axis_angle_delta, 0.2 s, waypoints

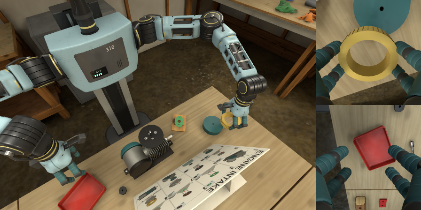R 411 -263 217, 0 0 -100, 100 0 0, 54, tips 18 -35 131, 19 35 131, -19 34 131, -19 -35 131. L 543 364 91, -1 -1 -100, -89 45 1, 68, tips 19 42 129, 19 -42 129, -19 -41 128, -19 41 127. Base. Camera 706 -87 723, -54 28 -79, 54 84 -7

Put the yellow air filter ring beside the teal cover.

right position: 0.0 0.0 0.0; gripper: 5.4; thumb: 0.0 0.0 0.0; index: 0.0 0.0 0.0; middle: 0.0 0.0 0.0; ring: 0.0 0.0 0.0
left position: 1.2 4.4 -4.0; rotation: 0.10 -0.11 -0.99 3.0; gripper: 5.3; thumb: 0.0 -1.0 0.0; index: 0.0 1.7 -0.1; middle: 0.0 1.8 -0.2; ring: 0.0 -1.7 -0.2
base: 0.0 0.0 0.0
